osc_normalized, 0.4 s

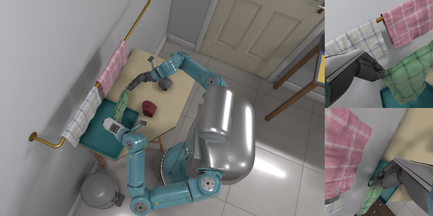R 504 -179 1110, 67 72 -18, 31 -49 -81, 0, tips 15 41 125, 21 51 126, 4 46 125. L 556 23 1113, 26 -40 -88, -91 20 -36, 0, tips 15 -40 125, 22 -50 126, 4 -48 126. Base. Camera 362 396 2213, -3 -41 -91, -98 -14 10

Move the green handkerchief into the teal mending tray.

[0.022, -0.006, -0.023, 0.279, 0.151, -0.070, 0.99, 0.000, 0.000, 0.000, 0.000, 0.000, 0.000, 0.000, 0.000, 0.000, 0.028, -0.007, -0.016, 0.000, 0.000, 0.000, 1.00, 0.000, 0.000, 0.000, 0.000, 0.000, 0.000, 0.000, 0.000, 0.000, 0.000, 0.000, 0.000]
